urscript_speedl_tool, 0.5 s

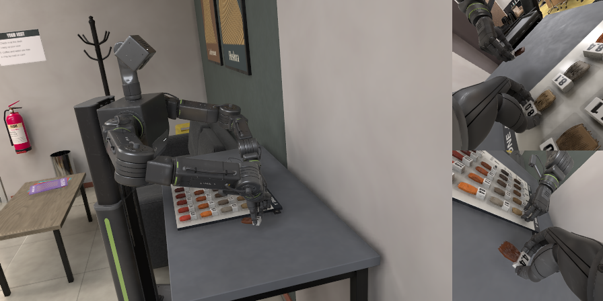R 32 550 980, 1 100 0, 31 0 95, 22, tips 14 20 105, 20 55 105, 5 55 105, -9 36 47, -18 36 43. L 36 589 1158, 1 100 -1, -14 1 99, 22, tips 13 -19 104, 20 -54 104, 4 -53 104, -8 -36 47, -18 -35 42. Base. Camera 602, -4 31 95, 99 11 0

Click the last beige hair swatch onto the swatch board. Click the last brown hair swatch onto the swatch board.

speedl(in_tool([-0.002, 0.000, 0.001, 0.00, 0.00, 0.00]), a=5) # right
rq_move(230) # right
set_thumb([0.000, 0.000, 0.000]) # right
set_index([0.000, 0.000, 0.000]) # right
set_middle([0.000, 0.000, 0.000]) # right
set_ring([0.000, 0.000, 0.000]) # right
set_little([0.000, 0.000, 0.000]) # right
speedl(in_tool([-0.001, -0.003, -0.034, 0.00, 0.00, 0.00]), a=5) # left
rq_move(232) # left
set_thumb([0.000, 0.000, 0.000]) # left
set_index([0.000, 0.000, 0.000]) # left
set_middle([0.000, 0.000, 0.000]) # left
set_ring([0.000, 0.000, 0.000]) # left
set_little([0.000, 0.000, 0.000]) # left
set_base([0.000, 0.000, 0.000])
